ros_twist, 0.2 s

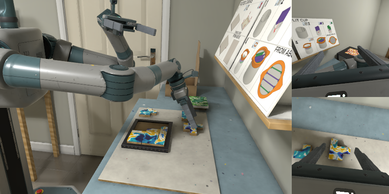R 805 5 66, 43 -8 -90, -19 -98 0, 109. L 556 -86 459, 55 -83 -13, -82 -56 13, 128. Base. Camera 587 -885 492, 0 94 -34, 100 0 0

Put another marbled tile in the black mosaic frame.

right_twist: {linear: {x: 0.004, y: -0.005, z: -0.073}, angular: {x: 0.00, y: 0.00, z: 0.00}}
right_gripper: {position: 0.109}
left_twist: {linear: {x: 0.000, y: 0.000, z: 0.000}, angular: {x: 0.00, y: 0.00, z: 0.00}}
left_gripper: {position: 0.128}
cmd_vel: {linear: {x: 0.000, y: 0.000}, angular: {z: 0.00}}
